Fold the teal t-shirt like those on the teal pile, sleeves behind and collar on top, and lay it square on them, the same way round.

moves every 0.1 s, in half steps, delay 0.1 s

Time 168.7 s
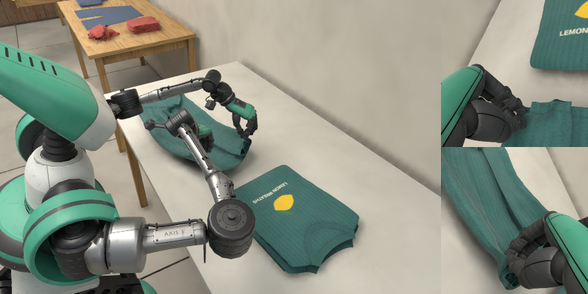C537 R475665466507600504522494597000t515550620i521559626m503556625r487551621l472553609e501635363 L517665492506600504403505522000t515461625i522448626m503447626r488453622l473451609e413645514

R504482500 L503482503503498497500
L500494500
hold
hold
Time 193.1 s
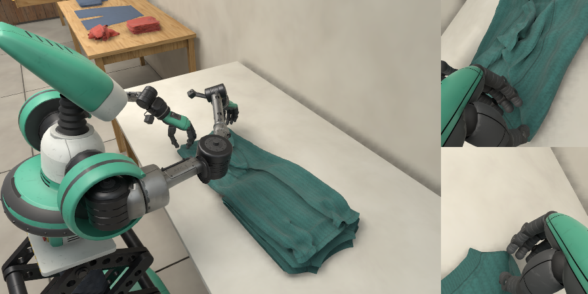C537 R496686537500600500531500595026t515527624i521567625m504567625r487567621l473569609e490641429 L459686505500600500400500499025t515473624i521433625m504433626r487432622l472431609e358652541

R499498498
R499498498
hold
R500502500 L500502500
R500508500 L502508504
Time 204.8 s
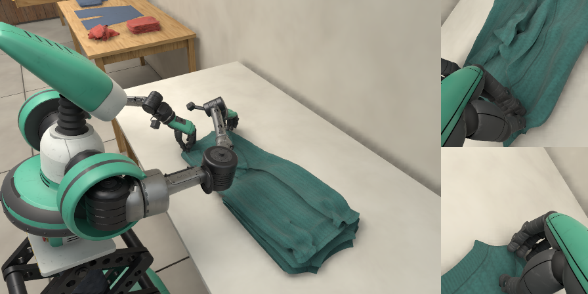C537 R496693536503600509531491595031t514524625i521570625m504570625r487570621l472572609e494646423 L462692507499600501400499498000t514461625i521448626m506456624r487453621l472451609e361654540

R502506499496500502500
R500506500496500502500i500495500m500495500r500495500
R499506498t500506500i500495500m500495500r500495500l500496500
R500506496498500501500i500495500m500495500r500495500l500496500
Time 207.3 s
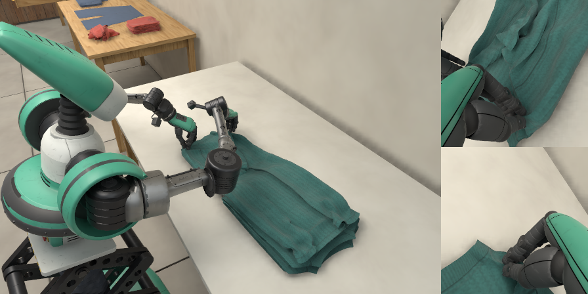C537 R496689533498599511531490594000t514538626i521549625m505554626r487547622l472549609e496646419 L463687507495600506400496498000t514461625i521448626m506456623r487453621l472451609e366654541

R507460491514500513500 L505460491515502511500
R506456489517500515500 L507458491519500514500
R508456488520500516500 L509456490521500515500
R510456487522500517500 L510454487521500515500
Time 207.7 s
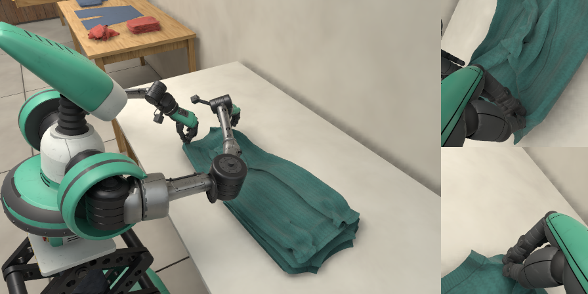C537 R497681531489597523533482593000t514538626i521549625m505555627r487547622l472549609e500647413 L464678506487598518401487497000t514461625i521448626m506456623r487453621l472451609e377652541

R510458487522500517500 L510456487522500517500
R508462488521500515500e513506464 L510460487522500517500
R507468491519500514500 L508466488520500516500e560464492
R505474491515500511500 L505474491515500511500e543464493
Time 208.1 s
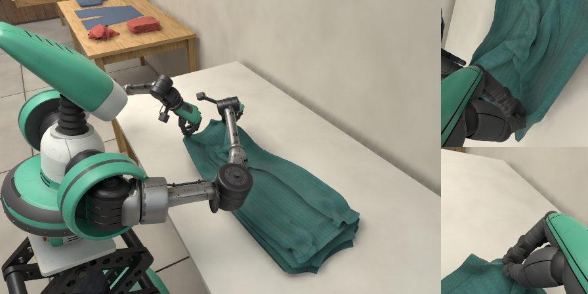C537 R498673530479591536535472589000t514538626i521549625m505555627r487547622l472549609e502649406 L465670504477592531403477495000t514461625i521448626m506456623r487453621l472451609e391646539

R500484496509500507500 L503484497509500507500
hold
hold
hold
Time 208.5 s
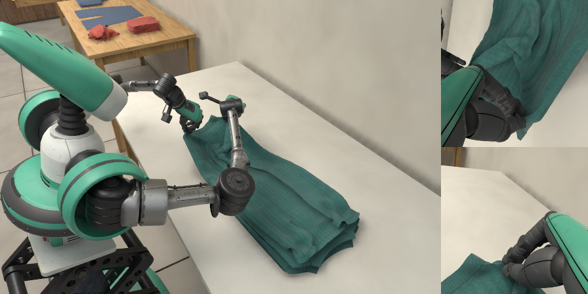C537 R498670529476588540536470588000t514538626i521549625m505555627r487547622l472549609e503650404 L466668503474590535404474493000t514461625i521448626m506456623r487453621l472451609e394643539

L499500498
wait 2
R500500500
R502496499501500502500 L500496500
R503488497505500502500 L501488497503500501500e506484500
R504478494509500505500 L502480495503500503500e513470499
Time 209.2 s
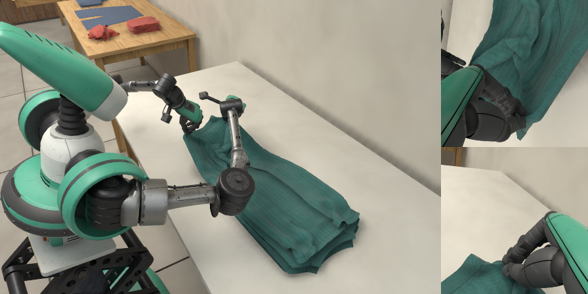C537 R498670529476588540536470588000t514538626i521549625m505555627r487547622l472549609e503650404 L466668503474590535404474494000t514461625i521448626m506456623r487453621l472451609e394643539

R505472491512500508500 L504472490506500504500e515458500
R507466491513500510500 L506468489506500504500e520450496
R510460487513500510500 L507462486506500504500e521446493
R511456485515498511500 L510458483507500506500e524442490
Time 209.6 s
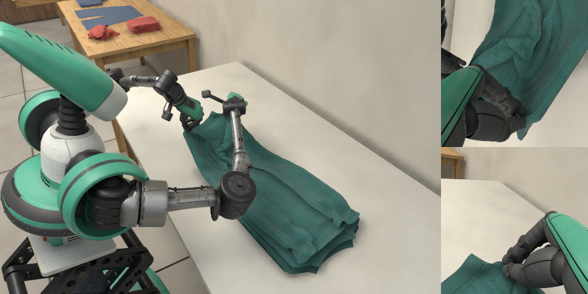C537 R500664528471583547538465585000t514538626i521549625m505555627r487547622l472549609e504651401 L467662502472588539404472493000t514461625i521448626m506456623r487453621l472451609e398633538

R514452481518498512500 L511452480507500506500e528440484
R517448478518500512500 L514448477509500505500e531430476
R520442474517500515500 L517442473509500505500e526422474
R523436471517500515500 L520436470507500506500e526414465
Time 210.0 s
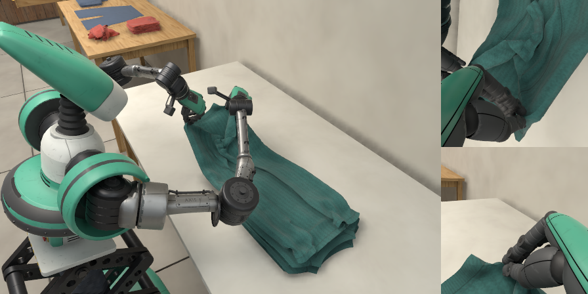C537 R503654524465575556541458581000t514538626i521549625m505555627r487547622l472549609e505651395 L469653498468584543405469491000t514461625i521448626m506456623r487453621l472451609e404619534

R525434466519500514500e504504483 L522430465507500506500e525412457
R529430462519500514500e504500468 L527428461506500504500e525412446
R532428456519500514500e503496466 L529426455506500504500e522410439
R533432454518500512500e503498466 L530432453506500504500e520418433
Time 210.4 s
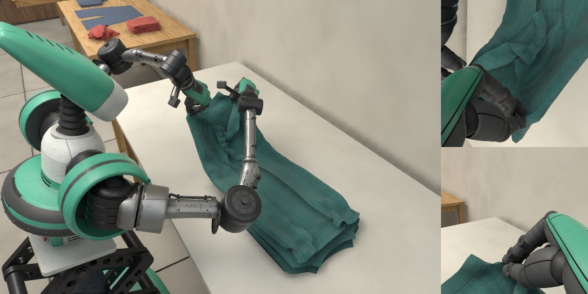C537 R508640518458563565546453575000t514538625i521550625m505555627r487547622l472549609e506651389 L474639490465581547407466490000t514461625i521448626m506456623r487453621l472451609e409601523

R533438454515498511500 L530434453e515422428
R534446453515498511500 L533442454503500503500e515434427
R534452453513500510500 L533446456503500501500e518450429
R533456454512500508500 L533454456503500501500e525470435
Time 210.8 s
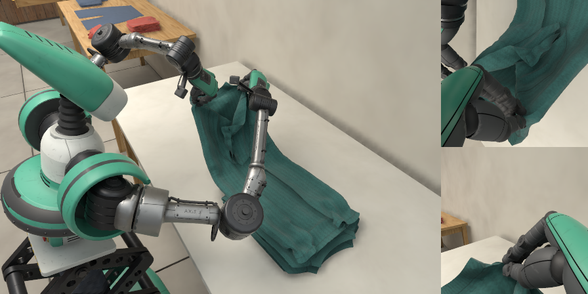C537 R515628508453552571549448570000t514538625i521550625m505555627r487547622l472549609e506652383 L480626481463579550408464488000t514461625i521448626m506456623r487453621l472451609e413588509

R531458455510500509500 L531458455503500501500
R529466460509500507500 L528464458503500501500
R528470462509500505500 L525468461
R525476466507500506500 L523474467502500499500
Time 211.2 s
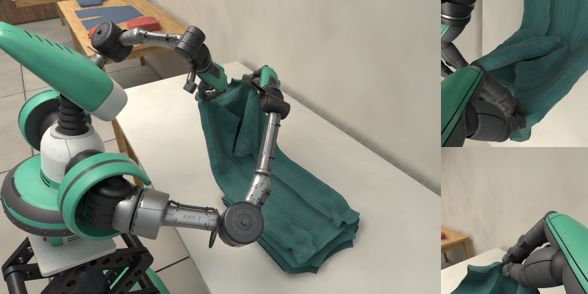C537 R521620500451545575552446566000t514538625i521550625m505555627r487547622l472549609e506653379 L486618472462578551408463488000t514461625i521448626m506456623r487453621l472451609e419586497

R520480470504500505500 L521478472
R515484479503500503500 L515484479
R508492488 L508492488
hold
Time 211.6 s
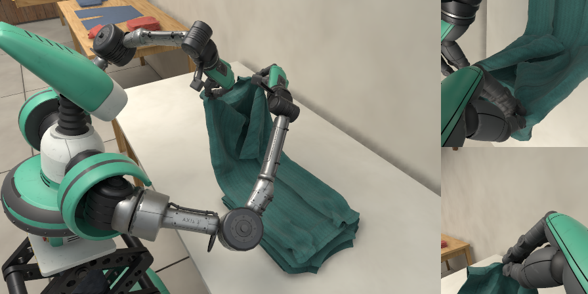C537 R525616494450541576553445564000t514538625i521550625m505555627r487547622l472549609e505653377 L490614467462577551408463487000t514461625i521448626m506456623r487453621l472451609e421585491

hold
L498500501501500502500
R498498501
hold
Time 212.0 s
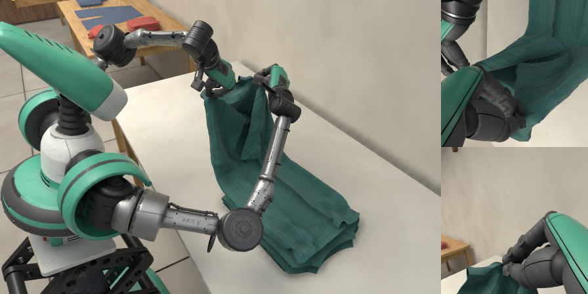C537 R525616494450541576553445565000t514538625i521550625m505555627r487547622l472549609e505653377 L490614467462577551408463487000t514461625i521448626m506456623r487453621l472451609e422586490

hold
hold
hold
hold
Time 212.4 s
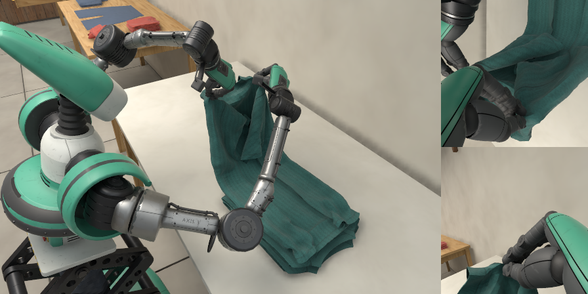C537 R525616494450541576553445565000t514538625i521550625m505555627r487547622l472549609e505653377 L490614467462577551408463487000t514461625i521448626m506456623r487453621l472451609e422586490

hold
hold
hold
hold
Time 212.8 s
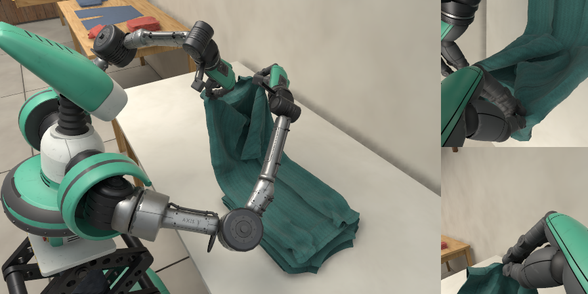C537 R525616494450541576553445564000t514538625i521550625m505555627r487547622l472549609e505653377 L490614467462577551408463487000t514461625i521448626m506456623r487453621l472451609e422586490

L498498501
R498500501 L497498503 B500499500
R497500503 L497498503 B500498500
R496500506 L496498506 B500496500
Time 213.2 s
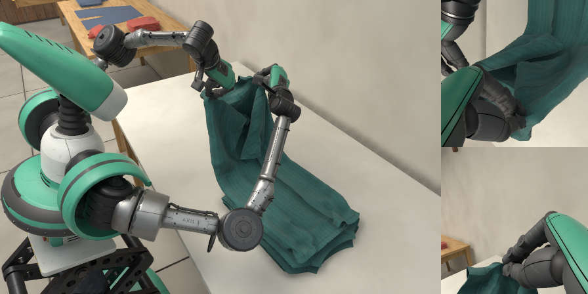C537 R525616494450541576553445564000t514538625i521550625m505555627r487547622l472549609e506653376 L490614467462577551408463487000t514461625i521448626m506456623r487453621l472451609e422586490

R495498509 L496500506 B500495500
R493498509 L493500509 B499494500
R491498510 L491500510 B499494500
R490498513 L490498513 B499493500
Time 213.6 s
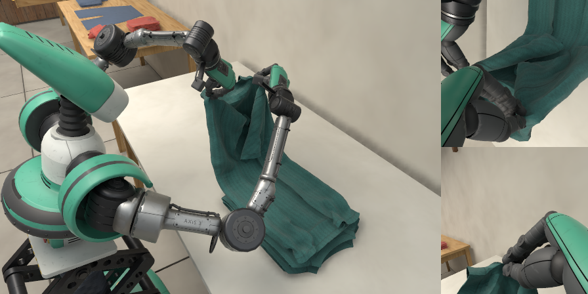C537 R525616495450541576554446565000t514538625i521550625m505555627r487547622l472549609e507653376 L490614467462577552408463487000t514461625i521448626m506456623r487453621l472451609e422585491

R489498515 L489498515 B500491500
R490500517 L490500517 B499490500
R490500517 L488500518 B499489500
R486498519 L485500517e484494518 B499488500
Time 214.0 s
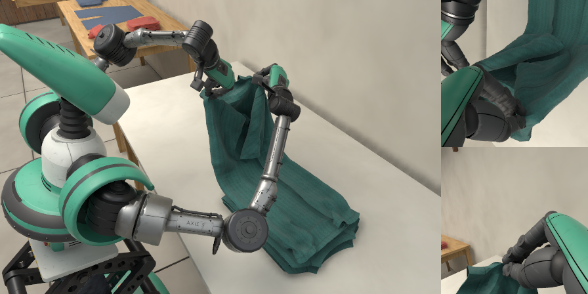C537 R525616495450541576553445565000t514538625i521550625m505555627r487547622l472549609e509653375 L490614467462577551408463487000t514461625i521448626m506456623r487453621l472451609e422585491

R483496520 L483498520 B500487500
R483498522 L486498523 B499487500
R484500524e501492513 L487498525 B499486500
R483500527e502490514 L483500527 B499485500
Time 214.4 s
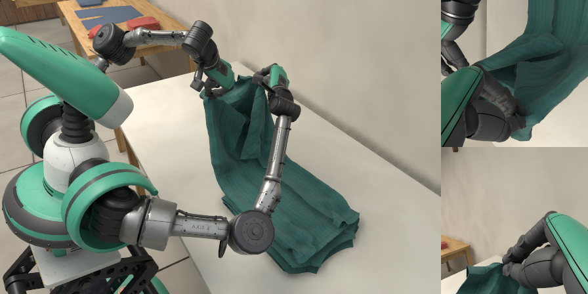C537 R525616495450541576553446565000t514538625i521550625m505555627r487547622l472549609e512652373 L490614467462577552408463487000t514461625i521448626m506456623r487453621l472451609e421585491

R482496525e503492516 L480498526 B499484500
R483500527e501496519 L483500527 B499484500
R482500529e500494520 L483498527 B499483500
R480498530 L480498530 B499483500
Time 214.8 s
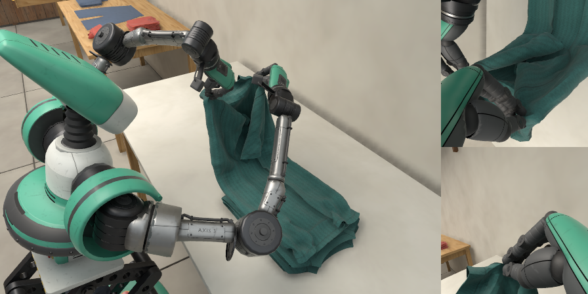C537 R525616495450541576553445565000t514538625i521550625m505555627r487547622l472549609e516650371 L490614467462577552408463487000t514461625i521448626m506456623r487453621l472451609e421585491

R480498530 L480500530 B498483500
R480500530 L480500530 B498482500
R478498531 L478498531 B499482500
R480500530 L478498531 B499481500
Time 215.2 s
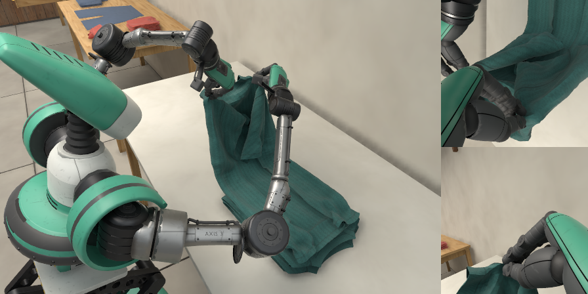C537 R524616495450541576553445565000t514538625i521550625m505555627r487547622l472549609e519649370 L490614468462577552408463487000t514461625i521448626m506456623r487453621l472451609e421585490

R481500532 L480500530 B499482500
R479500533 L479500533 B498481500
R478496531 L478498531 B499482500
R478498531 L478498531e472502521 B499481500
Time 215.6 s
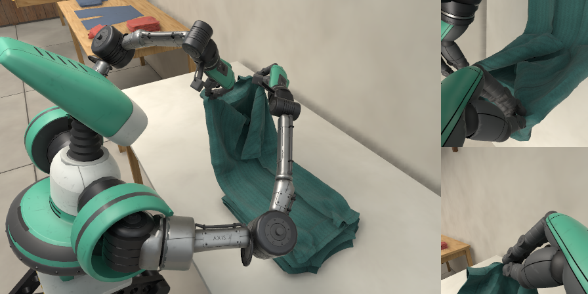C537 R524616495450541576553445565000t514538625i521550625m505555627r487547622l472549609e523648369 L490614468462577552408463487000t514461625i521448626m506456623r487453621l472451609e420587489

R480498530 L480498530e471500519 B499482500
R481500532 L481500532 B498482500
R480498530 L479498528 B498482500
R479498528e496488521 L477500529 B499482500
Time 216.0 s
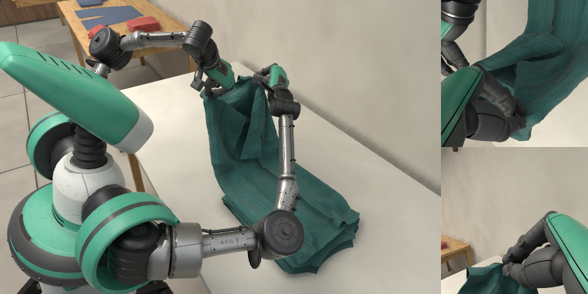C537 R525616495449541576553445565000t514538625i521550625m505555627r487547622l472549609e525647368 L490614468462577552408463487000t514461625i521448626m506456623r487453621l472451609e419587487

R481500527e498488520 L481498527 B499483500
R484500529 L484500529 B499484500
R482502529 L484500529 B499484500
R480496526 L481498527 B499484500
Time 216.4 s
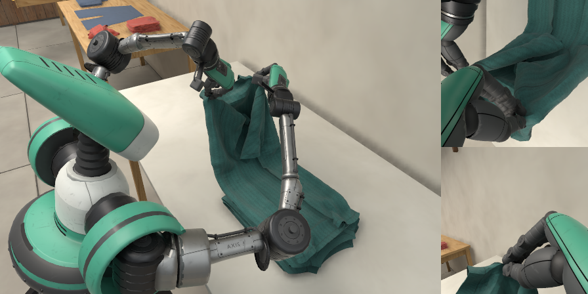C537 R524616495449541576554446565000t514538625i521550625m505555627r487547622l472549609e528645367 L490614468462577552408463487000t514461625i521448626m506456623r487453621l472451609e418589485

R483496522 L483498522 B499485500
R485498521 L485498521 B499486500
R485498521 L485498521 B499487500
R486502523 L485500521 B499488500
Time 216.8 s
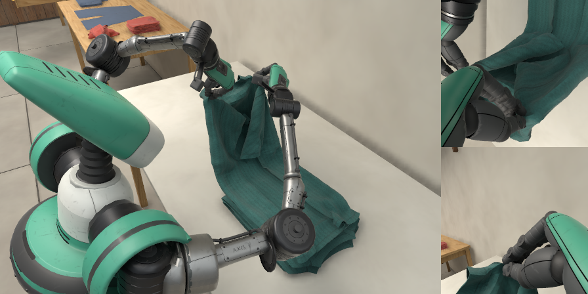C537 R524616495449541576553445565000t514538625i521550625m505555627r487547622l472549609e530644366 L490614468462577552408463487000t514461625i521448626m506456623r487453621l472451609e417591483

R487500521 L486500519 B499489500
R487498516 L487498516e481500506 B499490500
R491498515 L489498515 B499491500
R490498513 L490498513 B499491500
